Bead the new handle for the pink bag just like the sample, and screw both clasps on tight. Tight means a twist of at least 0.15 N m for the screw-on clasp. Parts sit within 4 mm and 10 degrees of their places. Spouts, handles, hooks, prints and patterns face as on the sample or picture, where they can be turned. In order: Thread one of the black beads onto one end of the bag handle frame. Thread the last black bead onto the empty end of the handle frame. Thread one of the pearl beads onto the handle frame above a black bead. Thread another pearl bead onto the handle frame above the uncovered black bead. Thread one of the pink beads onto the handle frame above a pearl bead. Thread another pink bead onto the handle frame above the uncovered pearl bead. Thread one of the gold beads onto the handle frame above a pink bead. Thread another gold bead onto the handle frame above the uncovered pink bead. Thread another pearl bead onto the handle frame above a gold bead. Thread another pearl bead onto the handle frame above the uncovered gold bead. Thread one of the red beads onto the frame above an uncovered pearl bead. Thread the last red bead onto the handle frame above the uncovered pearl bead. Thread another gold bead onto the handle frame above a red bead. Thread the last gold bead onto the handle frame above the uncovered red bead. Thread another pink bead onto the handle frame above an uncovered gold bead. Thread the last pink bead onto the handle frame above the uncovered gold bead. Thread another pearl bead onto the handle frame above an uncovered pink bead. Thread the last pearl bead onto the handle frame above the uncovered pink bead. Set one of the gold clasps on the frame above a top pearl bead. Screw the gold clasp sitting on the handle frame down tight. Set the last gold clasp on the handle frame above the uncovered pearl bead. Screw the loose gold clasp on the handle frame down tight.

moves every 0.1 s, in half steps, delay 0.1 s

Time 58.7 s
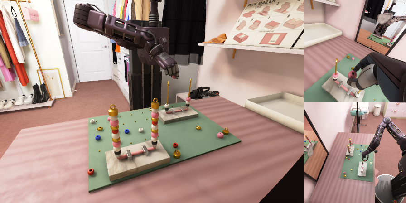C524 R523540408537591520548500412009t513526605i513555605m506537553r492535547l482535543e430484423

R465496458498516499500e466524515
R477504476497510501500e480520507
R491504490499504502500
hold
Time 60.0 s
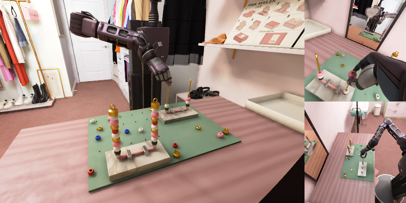C524 R518550402538591517541500409008t513526605i513556605m506537553r492535547l482535542e426494423

R501596503e512548485
R501578503
R501552503
R501526503
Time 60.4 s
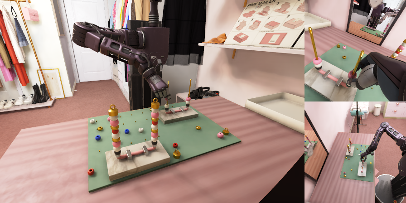C524 R518567402538591517541500409008t513526605i513556605m506537553r492535547l482535542e429503420

hold
hold
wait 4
R503498503
hold
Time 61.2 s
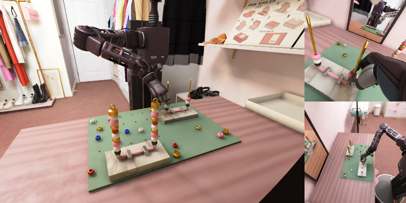C524 R518569402538591517541500409008t513526605i513556605m506537553r492535547l482535542e429504420

hold
R501498503
hold
Rt500505499i500495499
R499500502t500499500i500499500
R499502502t500498500i500502500
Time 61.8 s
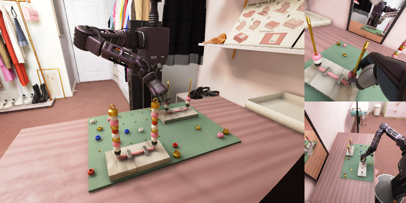C524 R518569403538591517541500409009t513525605i513556606m506537553r492535547l482535542e429504420

R497504501t500496500i500504500
R492502499t500491500i500507500m500499502r500500501l500500501
R482502497t500492500i500507500m500500505l501497503
R468504500500496500500t500495500i500502500m500499506r500499505l500499504
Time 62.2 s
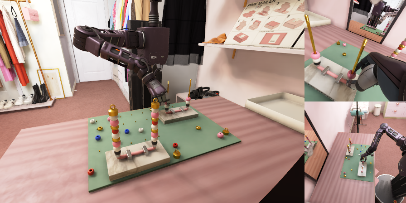C524 R516570402538591517541500409020t513518605i513563606m506537555r492535548l482535544e427504421

R451512511500490500500m500499506r500499504l500499505
R441520530500482500500m500500505l500500504e440518543
R441530552500474500500r500500502l501499503e436528554
R445534564500472500500i500499500e442528555
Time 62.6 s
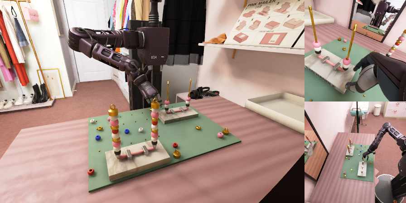C524 R505574407536591521551500414021t513516605i513562606m506536562r492534552l482533549e416507429

R452536567500474500500r500500502l500500501e450522551
R463528556500482500500l500500501
R473520541500488500500r500500502
R484512524
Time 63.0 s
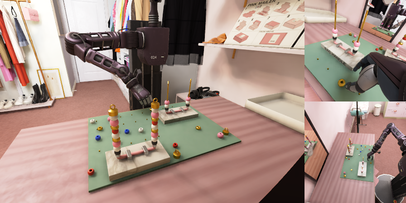C524 R496580418533591526562499422021t513516605i513562606m506537562r492534554l482533550e408510438

R496506511
hold
hold
R502500501
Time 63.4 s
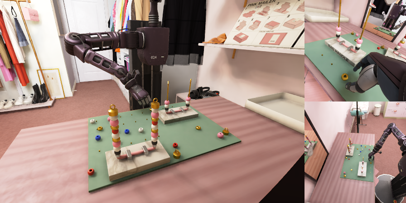C524 R495580420533591526563500422021t513516605i513562606m506537562r492534555l482533550e408511439

hold
hold
hold
R502502501
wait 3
R507506503
